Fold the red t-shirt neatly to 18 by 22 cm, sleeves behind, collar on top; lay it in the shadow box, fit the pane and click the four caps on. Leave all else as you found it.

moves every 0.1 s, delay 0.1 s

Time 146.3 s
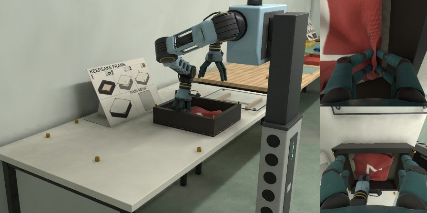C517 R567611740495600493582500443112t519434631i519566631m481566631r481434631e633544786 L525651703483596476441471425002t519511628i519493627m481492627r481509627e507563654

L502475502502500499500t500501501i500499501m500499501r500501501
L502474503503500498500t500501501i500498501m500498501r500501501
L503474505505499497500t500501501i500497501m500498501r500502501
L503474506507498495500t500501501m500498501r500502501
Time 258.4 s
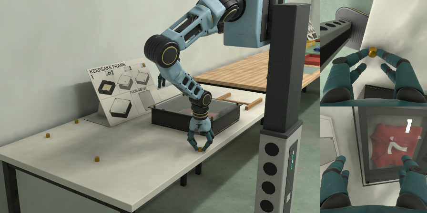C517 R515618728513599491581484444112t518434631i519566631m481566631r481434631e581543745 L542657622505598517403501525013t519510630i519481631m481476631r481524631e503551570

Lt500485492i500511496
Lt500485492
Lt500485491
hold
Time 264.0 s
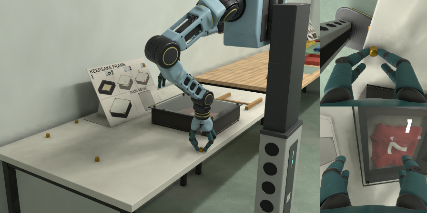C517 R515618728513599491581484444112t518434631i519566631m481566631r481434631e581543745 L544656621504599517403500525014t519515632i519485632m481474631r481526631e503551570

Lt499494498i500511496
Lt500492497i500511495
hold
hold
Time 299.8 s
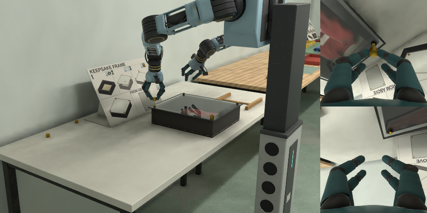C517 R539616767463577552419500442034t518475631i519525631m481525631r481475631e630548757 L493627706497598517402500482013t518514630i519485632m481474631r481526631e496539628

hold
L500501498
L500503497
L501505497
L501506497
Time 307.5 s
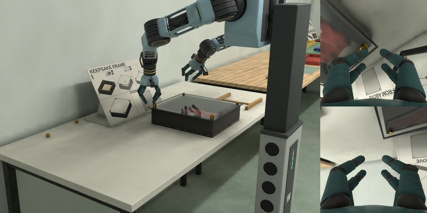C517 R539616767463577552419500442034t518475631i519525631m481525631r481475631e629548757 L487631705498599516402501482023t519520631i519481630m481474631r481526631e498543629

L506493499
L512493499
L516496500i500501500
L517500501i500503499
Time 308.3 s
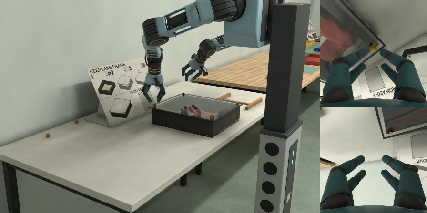C517 R539616768463577552419500442034t518475631i519525631m481525631r481475631e629548757 L493630706496598518402500482024t519520631i519480631m481474631r481526631e497542628

hold
L501504498
L501508498
L501510498
L501510499
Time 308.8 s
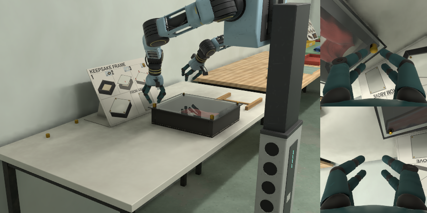C517 R539616767463577552419500442034t518475631i519525631m481525631r481475631e630548757 L493632706496598518402500482024t519520631i519480631m481474631r481526631e498543628

L501507499
L500505499
hold
hold
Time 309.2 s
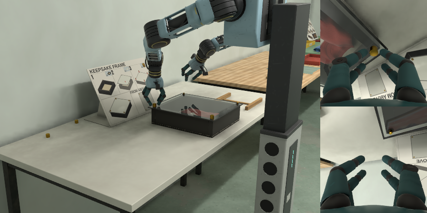C517 R539616767463577552419500442034t518475631i519525631m481525631r481475631e629548757 L493634706496598518402500482024t519520631i519480631m481474631r481526631e498544629

hold
hold
Lt500494500i500506500
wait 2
Lt500497500
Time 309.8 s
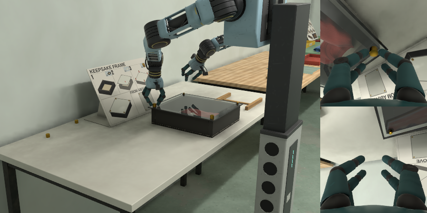C517 R539616767463577552419500442034t518475631i519525631m481525631r481475631e629548757 L493634706496598518402500482015t519515632i519484631m481474631r481526631e499544629

Lt499496500i500504500
Lt499494499i500506499
Lt499493498i500508499
Li500509498
Lt500493497i500511497
L501500499t501493496i500512495
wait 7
L501498499
hold
hold
L500498498
L500497498
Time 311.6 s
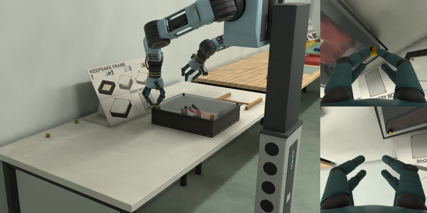C517 R539616768463577552419500442034t518475631i519525631m481525631r481475631e629548757 L493634706496598518402500482013t519515631i519486632m481474631r481526631e498544628

hold
L501499499
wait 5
Lt500499500i500500499
Li500500499
Lt500501500i500499500m500499500r500501500
Lt500502500i500498500m500497500r500503500
Lt500504500i500496500m500494500r500506500
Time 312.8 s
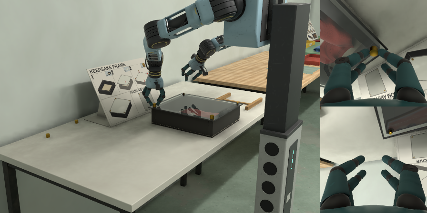C517 R539616767463577552419500442034t518475631i519525631m481525631r481475631e629548757 L493634706496598518402500482017t519517631i519484632m481473631r481527631e498544628

L500498498t500510500i500490500m500496500r500504500
L500494498t500508500m500501500r500499500
L500490498m500504500r500496500
L500485499i500498500
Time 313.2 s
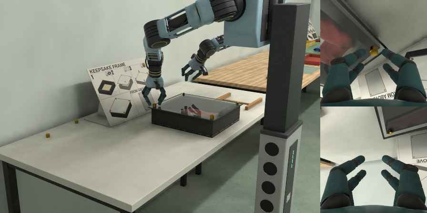C517 R539616768463577552419500442034t518475631i519525631m481525631r481475631e629548757 L493633706496598518402500482034t519525631i519475632m481472631r481528631e498543628

L499480497m500503500
L496475489502495500500
L492472479504490501500r500499500
L488475471506486502500
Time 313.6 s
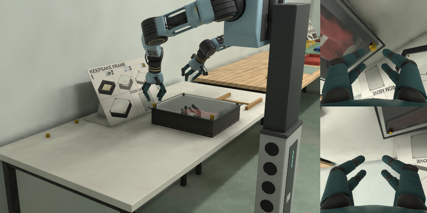C517 R539616768462577552419500442034t518475631i519525631m481525631r481475631e629548757 L492626704495598519403499478035t519526631i519474632m481474631r481526631e494540623

L486480467507484502500
L485486466507483503500
L486490465507483503500
L486493465507483503500
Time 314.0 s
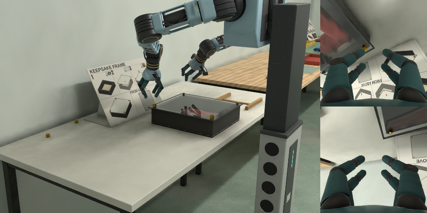C517 R539616767463577552419500442034t518475631i519525631m481525631r481475631e630548757 L487620694488596525408499461035t519526631i519474632m481474631r481526631e489537610

L487495465507483503500e495495463
L486496466507482503500
L486495466506482504500
L486496465506482504500
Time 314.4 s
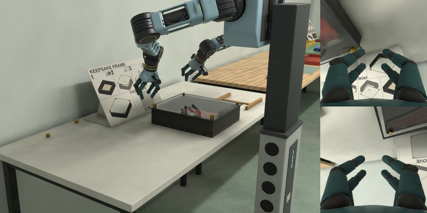C517 R539616767463577552419500442034t518475631i519525631m481525631r481475631e630548757 L482619683479593529417499444035t519526631i519474632m481474631r481526631e488535598

L487495467506484504500
L490497476504488503500
L495498486
hold
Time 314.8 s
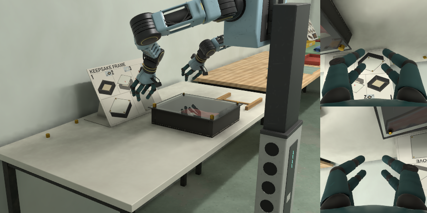C517 R539616767463577552419500442034t518475631i519525631m481525631r481475631e629548757 L479618675471591530427500432035t519526631i519474632m481474631r481526631e489535589

hold
hold
hold
hold
B502505500
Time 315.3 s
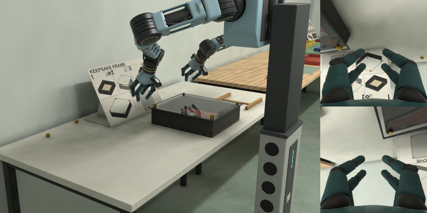C517 R539616767463577552419500442034t518475631i519525631m481525631r481475631e629548757 L478618675471591530427499432035t519526631i519474632m481474631r481526631e489535589

B505514500
B509524500
L497501496501500499500 B512534500
B515543500
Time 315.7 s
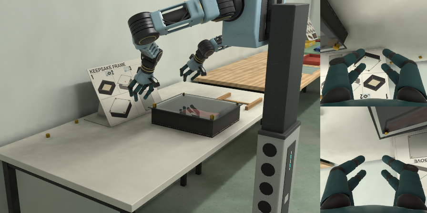C517 R534616764462577552419499442034t518475631i519525631m481525631r481475631e621548752 L473617671471591530427499432035t519526631i519474632m481474631r481526631e481535583

L498500497 B517550500
B520556500
B522561500
B523564500
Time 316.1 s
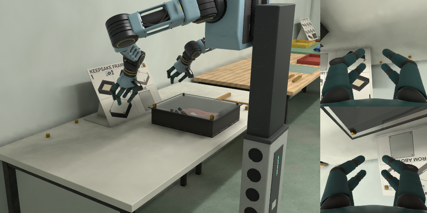C517 R517616751463577552419500442034t518475631i519525631m481525631r481475631e607548741 L456618659471591530427500431035t519526631i519474632m481474631r481526631e467535573

B523565500
B523565500
B522563500
B521560500
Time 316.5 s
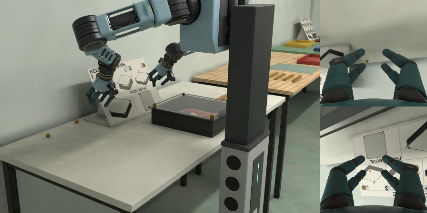C517 R490616732463577552419500442034t518475631i519525631m481525631r481475631e578548720 L430618640472591530427500432035t519526631i519474632m481474631r481526631e438535552

B519554500
B517548500
B514540501
B511531500
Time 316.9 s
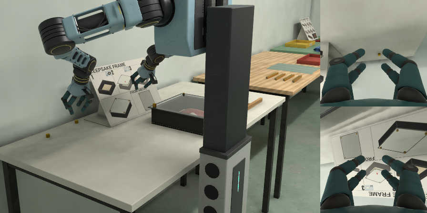C517 R471616718463577552419500442034t518475631i519525631m481525631r481475631e560548707 L410618626472591531427500432035t519526631i519474632m481474631r481526631e420535539

L503499501 B507521500
B504511500
hold
hold
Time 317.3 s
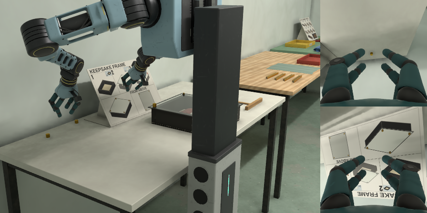C517 R464616713463577552419500442034t518475631i519525631m481525631r481475631e556548704 L404618621472591531427500432035t519526631i519474632m481474631r481526631e415535535

hold
hold
hold
hold
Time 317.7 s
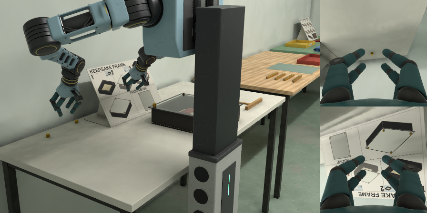C517 R465616714462577552419500442034t518475631i519525631m481525631r481475631e555548704 L405618622471591530427500431035t519526631i519474632m481474631r481526631e415535535

hold
hold
hold
hold
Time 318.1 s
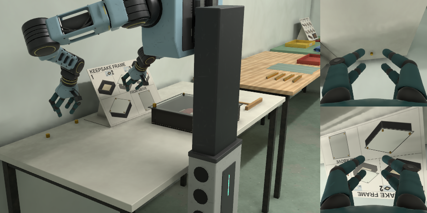C517 R465616714463577552419500442034t518475631i519525631m481525631r481475631e555548704 L404618621471591530427500432035t519526631i519474632m481474631r481526631e415535535

hold
R500499499e500503501 L500499499e499503500
Re500505502 Le499504499
Re501507502 Le499506498
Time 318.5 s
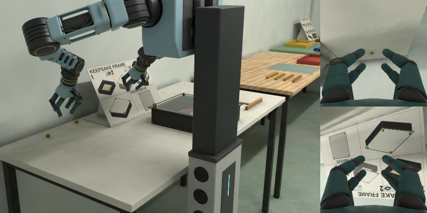C517 R465616714463577552419500442034t518475631i519525631m481525631r481475631e555548704 L404618621471591530427500432035t519526631i519474632m481474631r481526631e415536535

R501498499e502509502 Le499508497
Re502510503 L501499499e499509497
Re502512503 Le498511497
Re502513504 Le498512496
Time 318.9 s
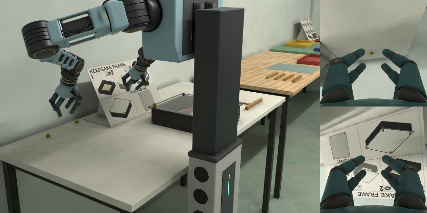C517 R465616714462577552419500442034t518475631i519525631m481525631r481475631e556551705 L404618621471591530427500432035t519526631i519474632m481474631r481526631e415538534

Re502515504 Le498514496
Re502516504 Le499515496
Re502518503 Le499516496
Re502518503 Le499516496
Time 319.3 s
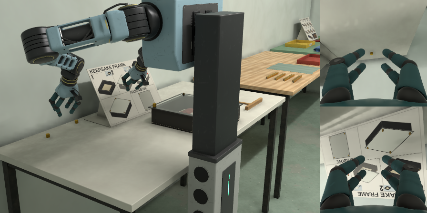C517 R465616714462577552419500442034t518475631i519525631m481525631r481475631e557556706 L404618621471591530427500431035t519526631i519474632m481474631r481526631e414543532

Re502518503 Le499516496
R501499500e501518503 Le499516497
Re501518503 Le499516497
Re500518503 Le499517497
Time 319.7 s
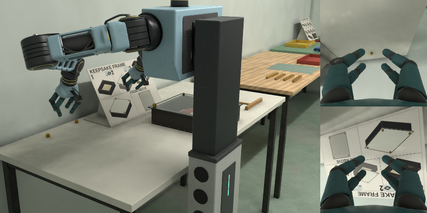C517 R465616714462577552419500442034t518475631i519525631m481525631r481475631e558561707 L404618621471591530427500432035t519526631i519474632m481474631r481526631e414548531

Re500519503 Le499517497
Re500520503 Le499518498
Re499521503 Le499518498
Re499521503 Le499519498
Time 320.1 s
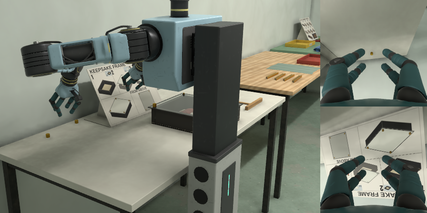C517 R465616714462577552419500442034t518475631i519525631m481525631r481475631e559567708 L404618621471591530427500431035t519526631i519474632m481474631r481526631e414553529

Re498522503 Le500520498
Re498522503 Le500520499
R500500499e497523503 Le500520499
Re497521502 Le500518500
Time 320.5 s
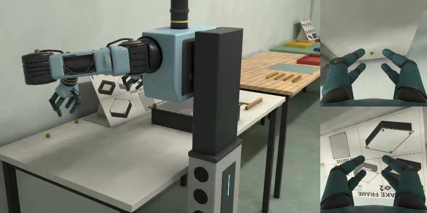C517 R465616714463577552419500442034t518475631i519525631m481525631r481475631e559572709 L404617621471591531427500432035t519526631i519474632m481474631r481526631e414558529

Re497518502 Le500515500
Re498515501 Le500512501
R501500500e498512501 L501501499e500511501
Re498510501 Le500509501
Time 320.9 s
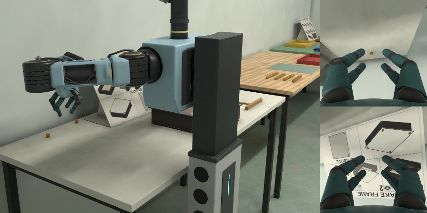C517 R465616714462577552419500442034t518475631i519525631m481525631r481475631e558578709 L404617621471591530427500432035t519526631i519474632m481474631r481526631e414563528

hold
Re498506501 Le500505501
hold
hold
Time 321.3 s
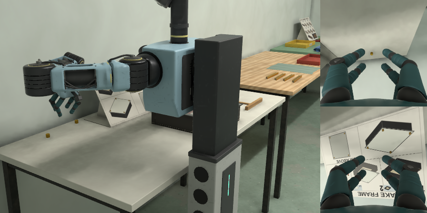C517 R465616714462577552419500442034t518475631i519525631m481525631r481475631e558581710 L404618621471591530427500432035t519526631i519474632m481474631r481526631e414565528

hold
hold
R493502489 L496503503
R484504479501500501500 L491506505500499500500
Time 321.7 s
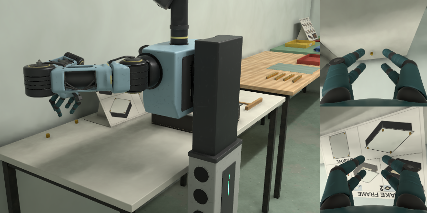C517 R465616714463577552419500442034t518475631i519525631m481525631r481475631e558581710 L404618621471591530427500431035t519526631i519474632m481474631r481526631e414565528

R477505471 L487509508
R475505469502501501500 L485511508
R475505468 L485511508
R475505467502501501500 L485510508501499501500
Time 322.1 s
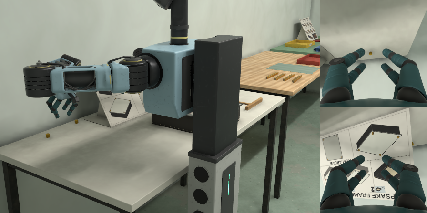C517 R457618705462576554418500442034t518475631i519525631m481525631r481475631e546587709 L400621624472591530428500431035t519526631i519474632m481474631r481526631e413567531

R475506466 L485509508
R475506467501501502500 L485510509501498501500
R474506467 L485510509
R475505468502501502500 L485510509
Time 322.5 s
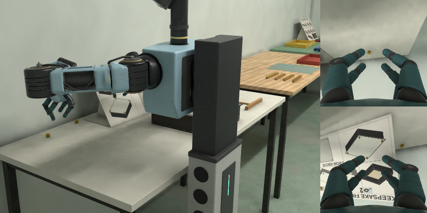C517 R449620694462574555418500443034t518475631i519525631m481525631r481475631e533592705 L395624627471591530429500430035t519526631i519474632m481474631r481526631e413568534

R475505467 L485510509500499500500
R475505467 L485510509
R475505467501500501500 L487510510
R475505467501500501500 L489509512
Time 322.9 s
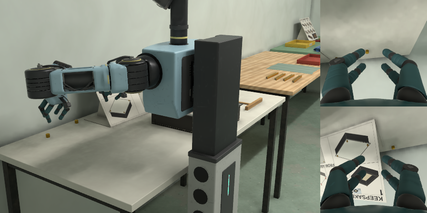C517 R441621684462573556417500444034t518475631i519525631m481525631r481475631e521595700 L390628630471591529429500429035t519526631i519474632m481474631r481526631e412570538

R475505467502500501500 L491509514501499501500
R475505467 L492509515
R475505468502501502500 L493510515
R475505469 L493510516
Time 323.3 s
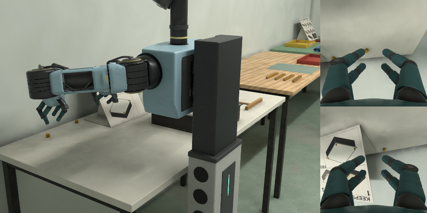C517 R432623674462572558417501445034t518475631i519525631m481525631r481475631e510597692 L386631635470591530430500429035t519526631i519474632m481474631r481526631e412571543

R475507476e475499478 L493510516
R475509485 L492509516
R475512500 L493509516
R475514513 L493509517
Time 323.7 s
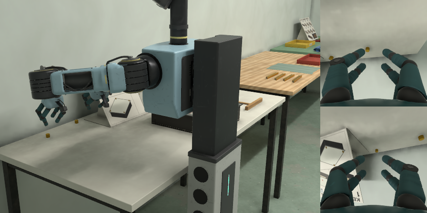C517 R424626668462571559416500445034t518475631i519525631m481525631r481475631e502597685 L383634640470591530430500429035t519526631i519474632m481474631r481526631e412573549

R475515522 L493509517
R475516526 L493509517
R474516527 L493509516
R474516527 L493509516
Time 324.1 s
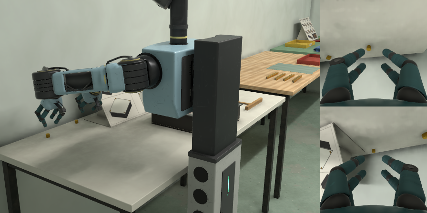C517 R415631675462571559416501445034t518474631i519525631m481525631r481475631e501596684 L381637645470591530430500429035t519526631i519474632m481474631r481526631e413575555

R474516527 L493509516
R475516527 L493509516
R477516528 L493509516
R479516530 L493509516
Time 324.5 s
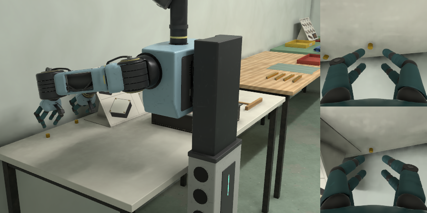C517 R408636683462571559416501445034t518474631i519525631m481525631r481475631e499596682 L378640650470591530430500429035t519526631i519474632m481474631r481526631e414576559

R483516532 L493509516
R486517535 L493509516
R489517536 L493509516
R490516534 L494509515
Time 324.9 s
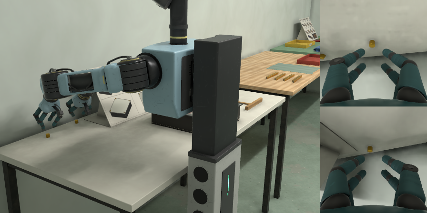C517 R401642694462571559416500445034t518474631i519525631m481525631r481475631e496595679 L375644656470591530430500429035t519526631i519474632m481474631r481526631e416579568

R494512525 L496506511
R498506515
hold
hold
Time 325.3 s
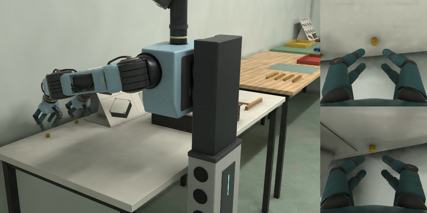C517 R399645700461571559417500445034t518474631i519525631m481525631r481475631e496595679 L374646658470591530430500429035t519526631i519474632m481474631r481526631e418580572

hold
R501500500
hold
hold
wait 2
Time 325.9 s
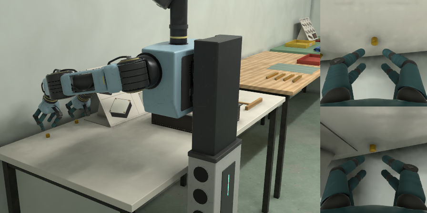C517 R399645700461571559417500445034t518474631i519525631m481525631r481475631e496595679 L374646659470590530430500429035t519526631i519474632m481474631r481526631e418580572

hold
R502498499 L502499500
hold
hold
R501499500
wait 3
Rm500491501r500510501
hold
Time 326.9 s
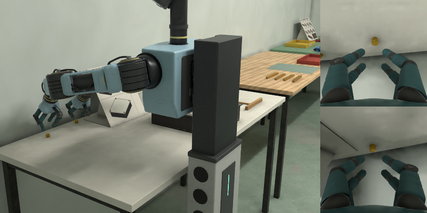C517 R399645700461571559417500445034t518474631i519525631m481525631r481475631e496595679 L374646659470590530430500429035t519526631i519474632m481474631r481526631e418580572

Rm500490500r500510500
Rm500490499r500510499
Rr500507499
hold
